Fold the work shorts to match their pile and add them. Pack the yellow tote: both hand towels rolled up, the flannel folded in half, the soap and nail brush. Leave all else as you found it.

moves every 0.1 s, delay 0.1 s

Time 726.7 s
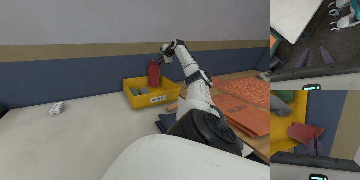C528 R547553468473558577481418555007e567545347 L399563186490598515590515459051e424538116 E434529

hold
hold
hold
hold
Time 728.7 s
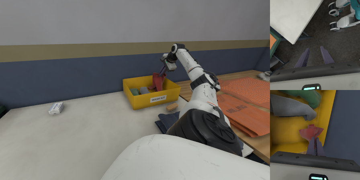C528 R554575448481583553473444578007e573548344 L399563186490598515590515459051e424538116 E434529

R503509489494499498500
R502503496
R500500500499500500500
hold
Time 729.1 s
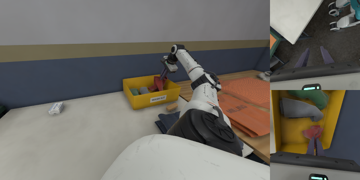C528 R555579443484588545470452583007e573547343 L399563186490598515590515459051e424538116 E434529

hold
hold
hold
hold
R499491503503500501500
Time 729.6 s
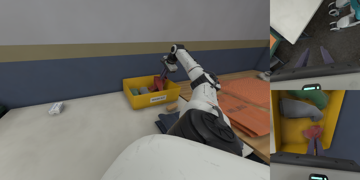C528 R555579444484588545471452583007e573547344 L399563186490598515590515460051e424538116 E434529

R497482506505500502500
R497478507506500502500
R496478508506500502500
R497478508506500502500
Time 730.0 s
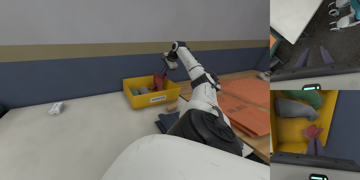C528 R554572446482584551472446579007e573547344 L399563186490598515590515460051e424538116 E434529

R497479508506500502500
R497479508507500502500e496503502
R496478508507500502500e497503501
R496478508507500503500
